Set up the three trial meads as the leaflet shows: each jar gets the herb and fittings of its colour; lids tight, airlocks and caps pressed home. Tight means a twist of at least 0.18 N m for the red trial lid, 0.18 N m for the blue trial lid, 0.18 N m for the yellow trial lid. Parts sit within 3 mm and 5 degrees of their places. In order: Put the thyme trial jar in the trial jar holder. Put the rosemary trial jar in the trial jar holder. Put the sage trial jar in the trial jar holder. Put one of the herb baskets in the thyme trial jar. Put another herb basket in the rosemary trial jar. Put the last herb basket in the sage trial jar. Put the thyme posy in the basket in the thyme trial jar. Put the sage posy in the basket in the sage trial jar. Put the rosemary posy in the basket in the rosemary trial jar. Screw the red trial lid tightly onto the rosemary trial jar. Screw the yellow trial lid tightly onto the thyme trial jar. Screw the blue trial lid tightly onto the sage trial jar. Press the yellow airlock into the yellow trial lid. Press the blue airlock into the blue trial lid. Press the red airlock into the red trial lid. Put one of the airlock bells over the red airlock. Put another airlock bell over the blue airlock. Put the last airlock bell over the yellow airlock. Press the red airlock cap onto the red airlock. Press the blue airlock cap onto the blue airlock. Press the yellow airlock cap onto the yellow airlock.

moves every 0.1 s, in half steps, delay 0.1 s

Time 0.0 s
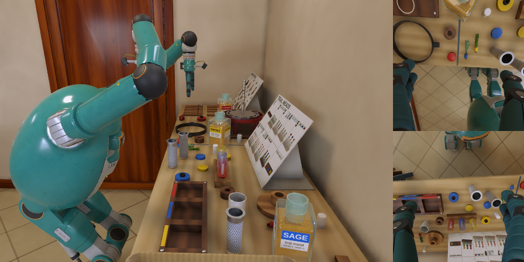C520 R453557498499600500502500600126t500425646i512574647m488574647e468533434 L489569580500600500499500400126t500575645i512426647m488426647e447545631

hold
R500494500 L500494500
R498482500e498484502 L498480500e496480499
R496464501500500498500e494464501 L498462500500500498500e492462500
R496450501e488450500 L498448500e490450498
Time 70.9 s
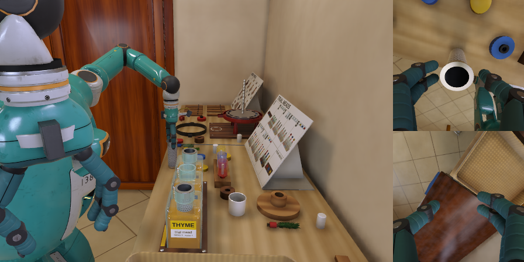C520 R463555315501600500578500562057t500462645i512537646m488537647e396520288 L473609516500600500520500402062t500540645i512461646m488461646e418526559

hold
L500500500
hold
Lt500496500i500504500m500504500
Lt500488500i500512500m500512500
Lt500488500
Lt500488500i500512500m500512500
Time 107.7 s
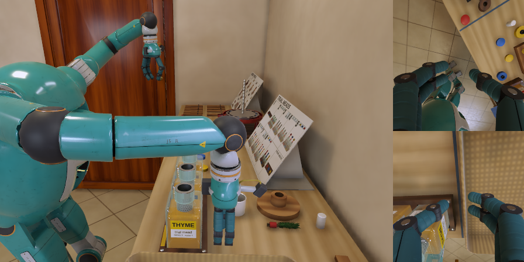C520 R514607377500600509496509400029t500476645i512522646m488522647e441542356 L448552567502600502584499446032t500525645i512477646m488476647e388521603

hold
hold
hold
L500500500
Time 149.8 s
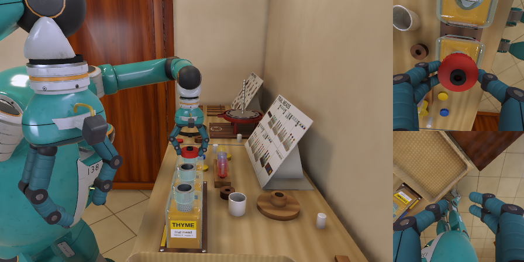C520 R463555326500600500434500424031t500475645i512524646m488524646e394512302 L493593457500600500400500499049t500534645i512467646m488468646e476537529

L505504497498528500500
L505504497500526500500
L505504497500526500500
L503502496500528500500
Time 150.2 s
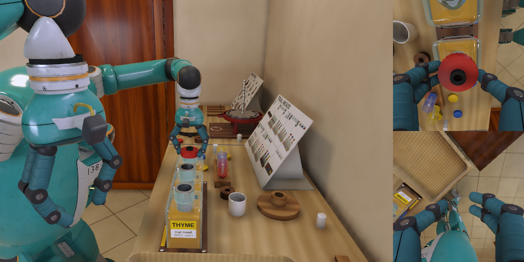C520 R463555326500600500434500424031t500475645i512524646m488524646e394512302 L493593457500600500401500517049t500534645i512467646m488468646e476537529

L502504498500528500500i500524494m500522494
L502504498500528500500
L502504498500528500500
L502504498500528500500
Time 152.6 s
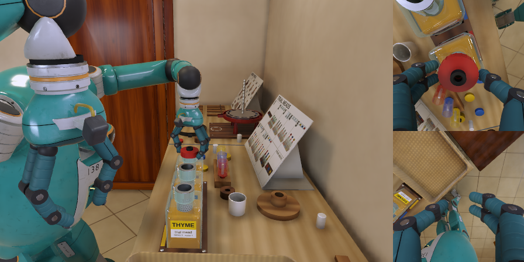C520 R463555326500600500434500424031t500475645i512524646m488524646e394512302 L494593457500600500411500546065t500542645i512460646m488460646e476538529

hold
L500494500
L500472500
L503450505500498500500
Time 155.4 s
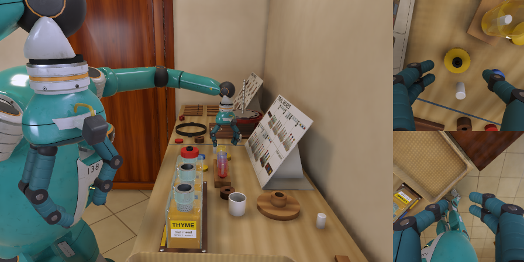C520 R463555326500600500434500424031t500475645i512524646m488524646e394512302 L529619538500600500407500464074t500546645i512455646m488455646e457549554

L504556503
L502550500
L500542500
L500528500
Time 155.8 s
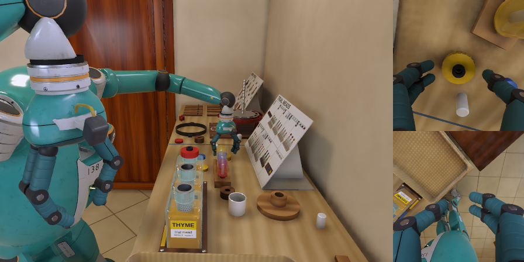C520 R463555326500600500434500424031t500475645i512524646m488524646e394512302 L529630538500600500407500464074t500546645i512455646m488455646e459552552

L498518500
L500512500500498500500
hold
L500502500
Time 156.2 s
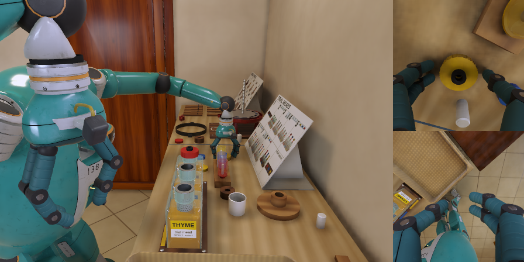C520 R463555326500600500434500424031t500475645i512524646m488524646e394512302 L529633538500600500407500464074t500546645i512455646m488455646e459555551

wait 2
Lt500491500i500509500m500509500
Lt500488500i500512500m500512500
Lt500488500i500512500m500512500
Lt500497500i500502500m500502500
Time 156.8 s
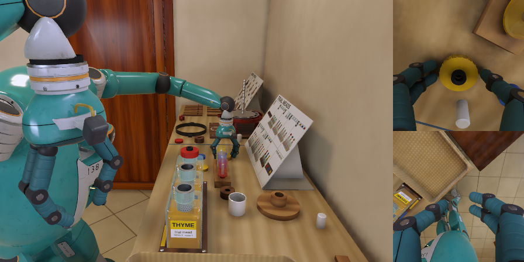C520 R463555326500600500434500424031t500475645i512524646m488524646e394512302 L529633538500600500407500464062t500540645i512461646m488461646e459555551

Lt500492498i500506499m500506499
Lt500479495i500515497m500516497
Lt500468489i500525494m500526494
Lt500468489i500525493m500526493
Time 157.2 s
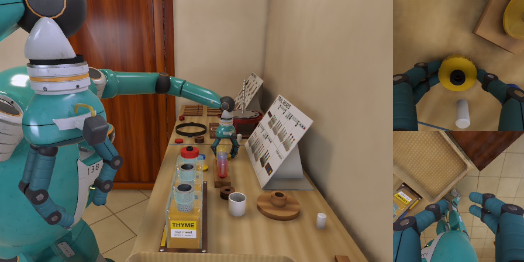C520 R463555326500600500434500424031t500475645i512524646m488524646e394512302 L529633538500600500407500464051t500534645i512467646m488466646e459555551

L500484500500496500500t500467488i500526493m500528493
L500458500500486500500t500468488
L500428500500468500500t500469489i500525493m500527493
L498408498500448500500i500524494m500526493
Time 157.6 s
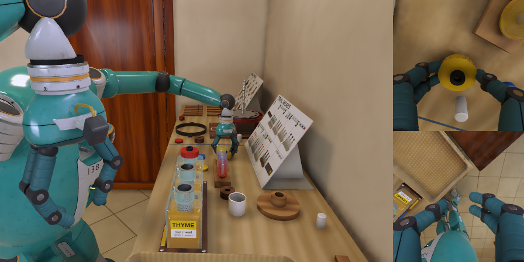C520 R463555326500600500434500424031t500475645i512524646m488524646e394512302 L529629538500600500409500459049t500533645i512468646m488467646e459553552

L498396491500434500500t500470490m500525493
L496394481500430502500i500523494
L489406461500432502500t500471490
L483416442500432502500
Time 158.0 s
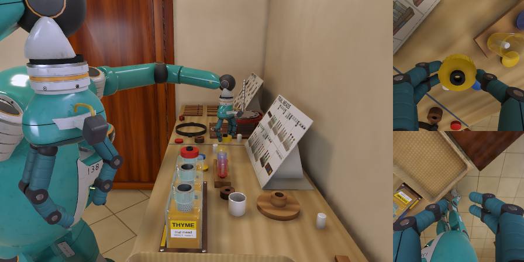C520 R463555326500600500434500424031t500475645i512524646m488524646e394512302 L528605535500600500441500420049t500533645i512468646m488467646e457541554

L479428424500430502500m500524494
L477442414500430500500
L474454405500430500500
L475460403500430502500e521476476
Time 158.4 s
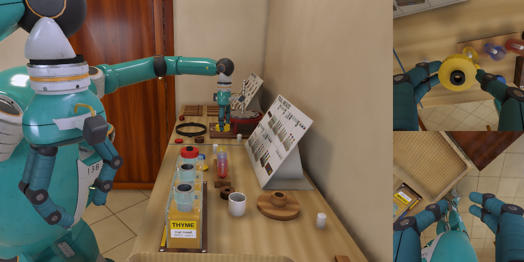C520 R463555326500600500434500424031t500475645i512524646m488524646e394512302 L524592520501600500482500402049t500533645i512468646m488467646e458536553

L473464401500430502500
L473468399500430502500
L473472399500430502500
L471474398500428500500
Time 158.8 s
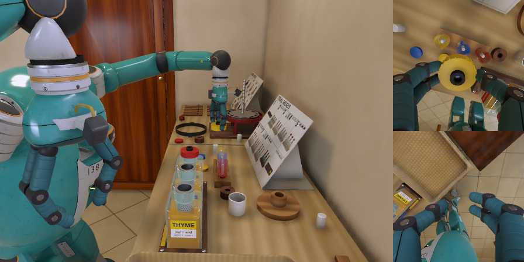C520 R463555326500600500434500424031t500475645i512524646m488524646e394512302 L518583496500600501540501408049t500533645i512468646m488467646e465531544

L471476398500430500500
L471476400498430500500
L471478398498430502500
L472480396500430502500
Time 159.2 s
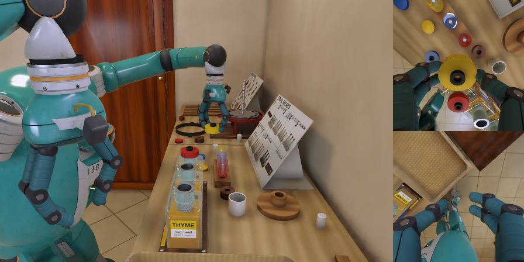C520 R463555326500600499434500424031t500475645i512524646m488524646e394512302 L513578477501600501576500435049t500533645i512468646m488467646e470529536

L472480396500428500500e528472430
L472480396500428500500
L472480396500430500500
L471482398498430500500
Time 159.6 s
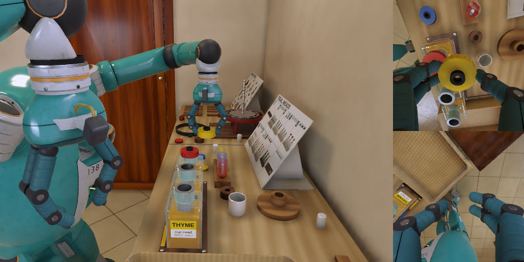C520 R463555326500600499435500424031t500475645i512524646m488524646e394512302 L507574454500600501599500483049t500533645i512468646m488467646e477524521

L472482396498430500500
L474484397500430502500
L472484396500430502500
L472484396500430500500t500472491i500522494
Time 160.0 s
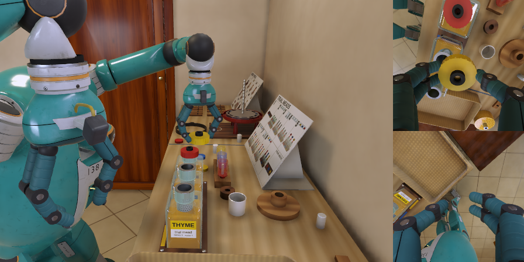C520 R463555326500600499434500424031t500475645i512524646m488524646e394512302 L500570428499600501591500540049t500533645i512468646m488467646e480518496

L472486396500430498500
L471490398500432498500
L475504413498438500500
L483522442498448500500
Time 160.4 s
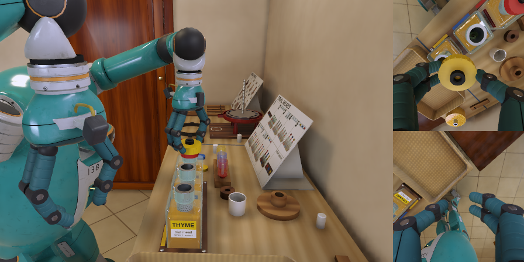C520 R463555326500600499434500424031t500475645i512524646m488524646e394512302 L495567409500600501564499576049t500533645i512468646m488467646e477514480

L493528472498466500500
L498514491498486500500
hold
hold
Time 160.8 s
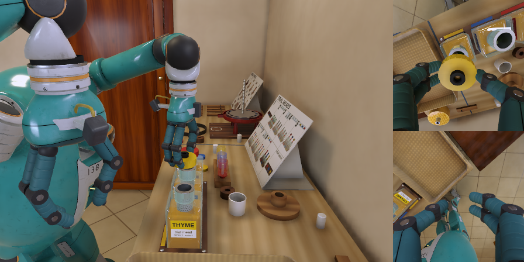C520 R463555326500600500435500424031t500475645i512524646m488524646e394512302 L493571400500600500542500591049t500533645i512468646m488467646e476515473

hold
L502510500
L502524502
L502548502
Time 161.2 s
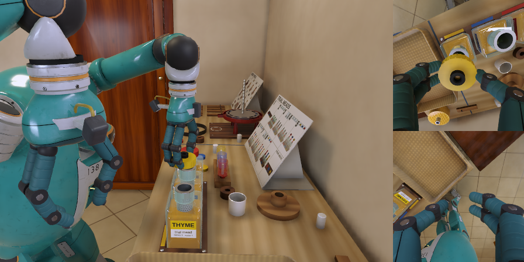C520 R463555326500600500434500424031t500475645i512524646m488524646e394512302 L492572400500600500542500591049t500533645i512468646m488467646e476516473

L502566502
L500564502
L500550500
L500534500
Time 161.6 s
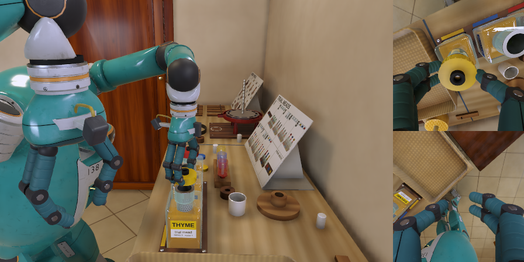C520 R463555326500600500434500424031t500475645i512524646m488524646e394512302 L493585401500600500542500591049t500533645i512468646m488467646e479523473

L500522500
L500510500
hold
hold
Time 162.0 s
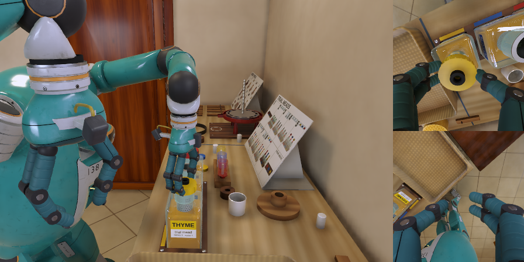C520 R463555326500600500434500424031t500475645i512524646m488524646e394512302 L493589401500600500542500591049t500533645i512468646m488467646e479524473

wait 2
L500500500
L500502500500520500500
L500502500500554500500
L500500500500580500500
L500500500500588500500
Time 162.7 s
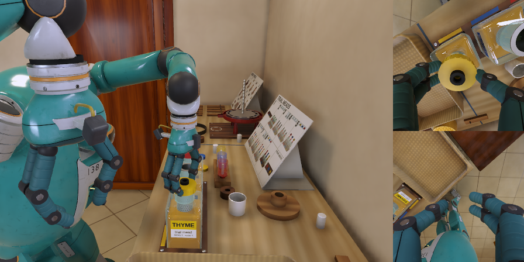C520 R463555326500600500434500424031t500475645i512524646m488524646e394512302 L493590401500600500558500581049t500533645i512468646m488467646e479525474

L500502500500588500500
L500502500500590500500
L500500500500590500500
L500500500500588500500
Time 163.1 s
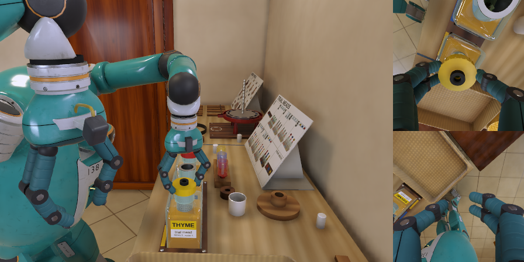C520 R463555326500600500434500424031t500475645i512524646m488524646e394512302 L493590401500600500596500528049t500533645i512468646m488467646e480528474

L500502500500588500500
L498502500498588500500
L498500500498588500500
L498500502500590500500
